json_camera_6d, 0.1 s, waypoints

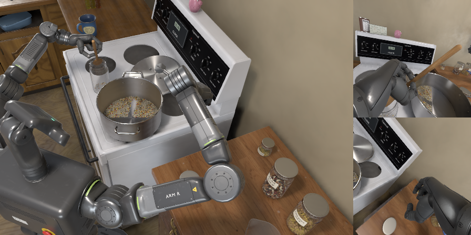R 61 -38 1060, -5 65 76, 70 -51 49, 17, tips 17 24 107, 17 70 108, 6 44 74, -10 40 66, -22 39 60. L -345 -272 1322, 59 79 14, -76 61 -24, 1, tips 18 -34 106, 19 -55 108, 6 -45 63, -10 -43 56, -22 -42 50. Camera 1112, 6 -65 -76
{"right": {"position": [0.061, -0.038, 1.060], "rotation": [-0.708, -0.558, 0.432, 0.704, -0.512, 0.492], "gripper": 0.017, "thumb": [0.017, 0.024, 0.107], "index": [0.017, 0.070, 0.108], "middle": [0.006, 0.044, 0.074], "ring": [-0.010, 0.040, 0.066], "little": [-0.022, 0.039, 0.060]}, "left": {"position": [-0.345, -0.272, 1.322], "rotation": [0.278, -0.040, -0.960, -0.755, 0.608, -0.244], "gripper": 0.001, "thumb": [0.018, -0.034, 0.106], "index": [0.019, -0.055, 0.108], "middle": [0.006, -0.045, 0.063], "ring": [-0.010, -0.043, 0.056], "little": [-0.022, -0.042, 0.050]}}

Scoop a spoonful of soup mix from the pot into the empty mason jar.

{"right": {"position": [0.061, -0.037, 1.059], "rotation": [-0.706, -0.561, 0.432, 0.706, -0.507, 0.495], "gripper": 0.017, "thumb": [0.017, 0.023, 0.107], "index": [0.017, 0.070, 0.108], "middle": [0.006, 0.044, 0.074], "ring": [-0.010, 0.040, 0.066], "little": [-0.021, 0.039, 0.060]}, "left": {"position": [-0.345, -0.275, 1.322], "rotation": [0.275, -0.061, -0.960, -0.745, 0.618, -0.252], "gripper": 0.000, "thumb": [0.019, -0.042, 0.103], "index": [0.021, -0.047, 0.102], "middle": [0.006, -0.045, 0.063], "ring": [-0.011, -0.042, 0.056], "little": [-0.022, -0.042, 0.050]}}
